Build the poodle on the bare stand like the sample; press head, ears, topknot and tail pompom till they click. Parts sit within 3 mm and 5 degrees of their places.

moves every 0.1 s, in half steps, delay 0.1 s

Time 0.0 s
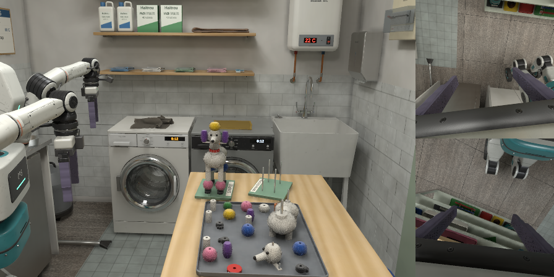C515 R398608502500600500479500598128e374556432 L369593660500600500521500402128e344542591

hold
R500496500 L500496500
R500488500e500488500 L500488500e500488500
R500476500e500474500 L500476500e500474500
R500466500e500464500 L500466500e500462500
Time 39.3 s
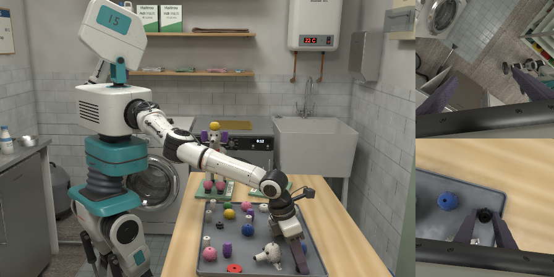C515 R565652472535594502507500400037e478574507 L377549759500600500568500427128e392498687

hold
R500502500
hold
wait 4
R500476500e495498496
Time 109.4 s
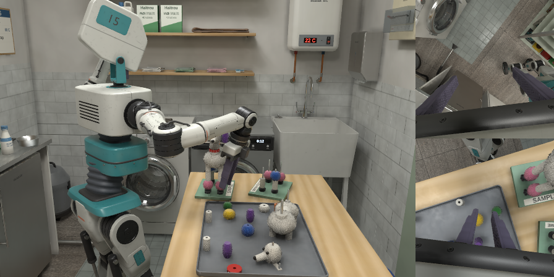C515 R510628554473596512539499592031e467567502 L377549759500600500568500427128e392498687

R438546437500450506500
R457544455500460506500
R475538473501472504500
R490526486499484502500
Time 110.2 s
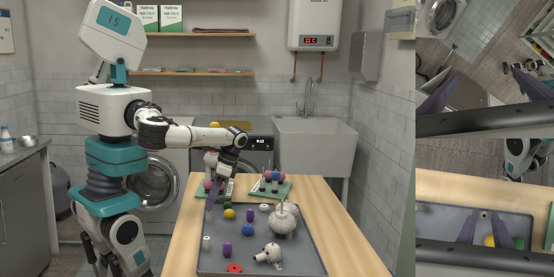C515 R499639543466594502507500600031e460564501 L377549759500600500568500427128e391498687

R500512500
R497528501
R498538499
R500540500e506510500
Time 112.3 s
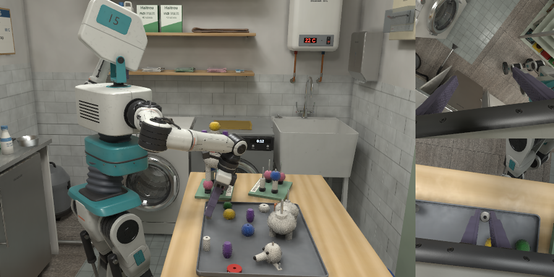C515 R499642543466594502507500600021e461564501 L377549759500600500568500427128e392497687

R522458530501518511500e541506511
R538472552503530516500e567512519
R555480574505538523500e584512526
R567480588507546523500
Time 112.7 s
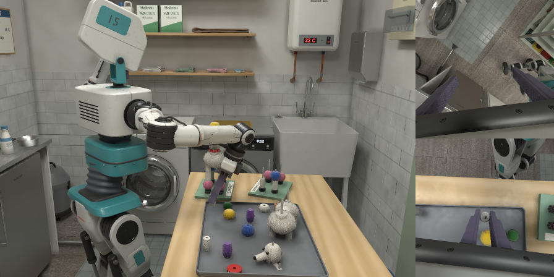C515 R505634551458590510523500597021e474565505 L377549759500600500568500427128e392498687

R575476597510550522500
R580472598511552518500
R585466596510552514500
R588458593510552509500
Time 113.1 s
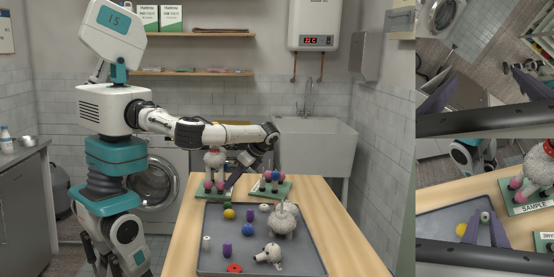C515 R522628572452581533557501582021e491566514 L378549759500600500568500427128e392498687

R592452587507550504500
R593450584504548501500
R594452582499548497500
R594458582494548494500
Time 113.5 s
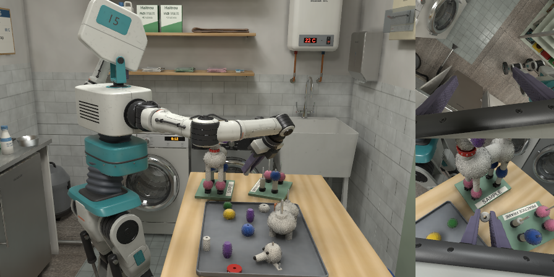C515 R542618591464578552583501556021e500566522 L377549759500600500568500427128e392498687

R595470586488546492500
R593482590483544493500
R591496591480544492500e552486575 Le500502500
R585508589475542492500
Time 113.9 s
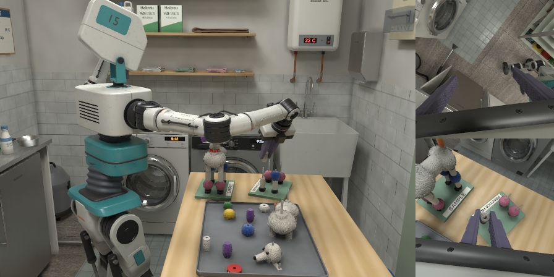C515 R562612610485584552597502525021e511565536 L377549759500600500568500427128e392498687

R576514580475538492500
R562520570476532495500
R546520548480524496500
R529520528486516498500
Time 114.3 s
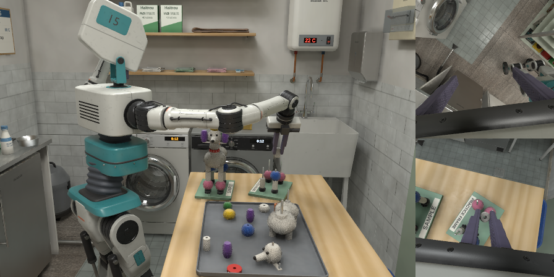C515 R577615627499592538600501499021e520562556 L377549759500600500568500427128e392498687

R515512511
hold
R501502498
R498502499498500499500
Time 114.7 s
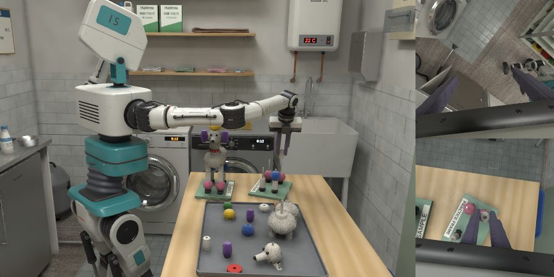C515 R580617630502594534600500493021e520562559 L377549759500600500568500427128e392498687

hold
hold
R503510499
R503520499
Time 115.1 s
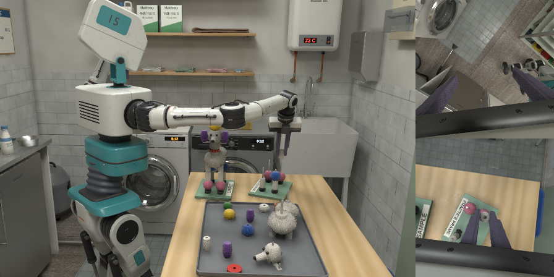C515 R579618630502594534600500493021e520562559 L377549759500600500568500427128e392498687

R501524498502500501500
R501522498
R500524500
R500532500
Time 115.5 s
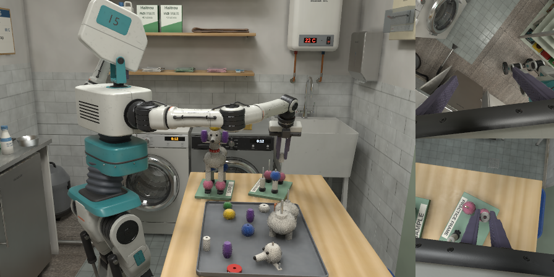C515 R580623630502594534600500493021e520564559 L377549759500600500568500427128e392498687

R500542500
R500546500
R500540500
R500528500
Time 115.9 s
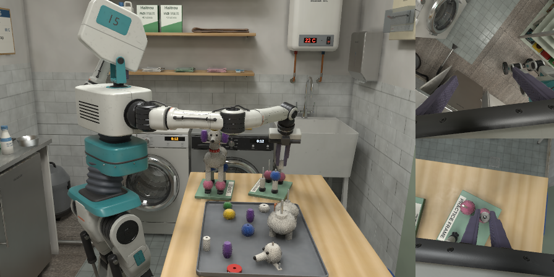C515 R580632630502594534600500493021e520567558 L378549759500600500568500427128e392498687

R500514500
hold
hold
hold
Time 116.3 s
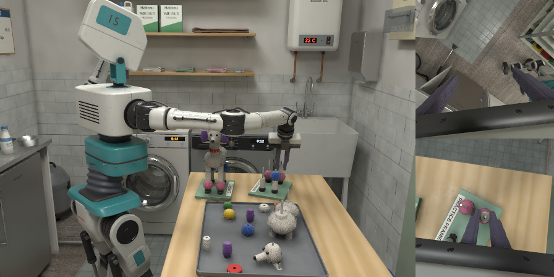C515 R580634630502594534600500493021e520568558 L377549759500600500568500427128e392498687

R500500500500500500510
hold
R502500501
hold
hold
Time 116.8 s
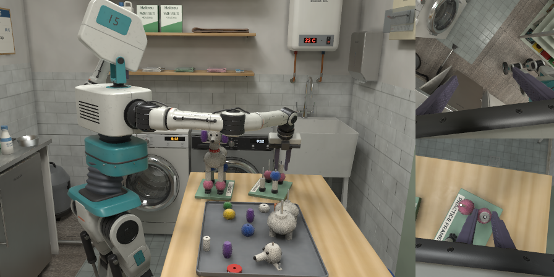C515 R580634630502594534600500493031e520568559 L377549759500600500568500427128e392498687

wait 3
R500498500
hold
R500486500
R500464500
R497446497
